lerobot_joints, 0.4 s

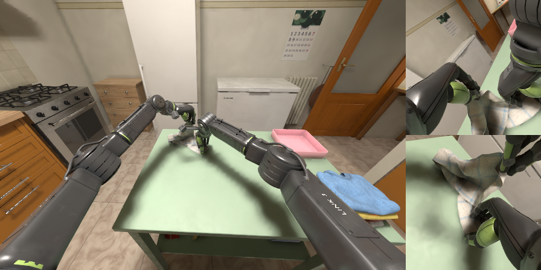R joints 81 -1 -79 44 59 -67 36, 654 27 827, -13 -2 -99, 97 20 -13, 40, tips 14 19 125, 21 75 126, 4 75 125, -13 75 122, -27 77 109. L joints 79 16 -55 43 88 -51 -35, 730 75 944, 25 -27 -93, -63 68 -37, 0, tips 15 -39 125, 22 -51 126, 7 -50 126, -13 -47 122, -28 -49 109. Torso joints 324. Base. Camera 112 4 1308, 81 2 -58, 2 -100 0
{"right_j1.pos": 80.8, "right_j2.pos": -0.9, "right_j3.pos": -78.8, "right_j4.pos": 44.4, "right_j5.pos": 58.8, "right_j6.pos": -66.5, "right_j7.pos": 36.2, "right_grip.pos": 42, "right_thumb_x.pos": 14.4, "right_thumb_y.pos": 19.5, "right_thumb_z.pos": 124.6, "right_index_x.pos": 20.9, "right_index_y.pos": 74.5, "right_index_z.pos": 125.6, "right_middle_x.pos": 3.5, "right_middle_y.pos": 74.7, "right_middle_z.pos": 125.0, "right_ring_x.pos": -12.6, "right_ring_y.pos": 74.7, "right_ring_z.pos": 121.7, "right_little_x.pos": -27.2, "right_little_y.pos": 76.8, "right_little_z.pos": 109.0, "left_j1.pos": 79.0, "left_j2.pos": 15.9, "left_j3.pos": -54.6, "left_j4.pos": 42.9, "left_j5.pos": 88.1, "left_j6.pos": -51.2, "left_j7.pos": -35.0, "left_grip.pos": 0, "left_thumb_x.pos": 15.4, "left_thumb_y.pos": -39.1, "left_thumb_z.pos": 125.3, "left_index_x.pos": 21.7, "left_index_y.pos": -51.1, "left_index_z.pos": 125.9, "left_middle_x.pos": 6.7, "left_middle_y.pos": -50.2, "left_middle_z.pos": 125.6, "left_ring_x.pos": -12.6, "left_ring_y.pos": -46.7, "left_ring_z.pos": 121.7, "left_little_x.pos": -27.6, "left_little_y.pos": -48.9, "left_little_z.pos": 109.0, "t1.pos": 323.7, "forward.pos": 0.0, "left.pos": 0.0, "turn_left.pos": 0.0}

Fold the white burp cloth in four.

{"right_j1.pos": 80.1, "right_j2.pos": -0.6, "right_j3.pos": -79.4, "right_j4.pos": 44.9, "right_j5.pos": 55.9, "right_j6.pos": -63.1, "right_j7.pos": 37.7, "right_grip.pos": 42, "right_thumb_x.pos": 14.6, "right_thumb_y.pos": 19.5, "right_thumb_z.pos": 124.6, "right_index_x.pos": 21.8, "right_index_y.pos": 75.2, "right_index_z.pos": 126.3, "right_middle_x.pos": 3.5, "right_middle_y.pos": 74.8, "right_middle_z.pos": 125.0, "right_ring_x.pos": -12.8, "right_ring_y.pos": 74.8, "right_ring_z.pos": 121.7, "right_little_x.pos": -27.1, "right_little_y.pos": 76.9, "right_little_z.pos": 109.0, "left_j1.pos": 79.0, "left_j2.pos": 15.9, "left_j3.pos": -54.6, "left_j4.pos": 43.0, "left_j5.pos": 88.2, "left_j6.pos": -51.2, "left_j7.pos": -34.9, "left_grip.pos": 1, "left_thumb_x.pos": 20.8, "left_thumb_y.pos": -82.9, "left_thumb_z.pos": 99.7, "left_index_x.pos": 18.5, "left_index_y.pos": -26.5, "left_index_z.pos": 112.9, "left_middle_x.pos": 4.9, "left_middle_y.pos": -38.2, "left_middle_z.pos": 119.2, "left_ring_x.pos": -12.6, "left_ring_y.pos": -46.6, "left_ring_z.pos": 121.7, "left_little_x.pos": -27.0, "left_little_y.pos": -49.2, "left_little_z.pos": 108.9, "t1.pos": 323.7, "forward.pos": 0.0, "left.pos": -0.1, "turn_left.pos": 0.0}
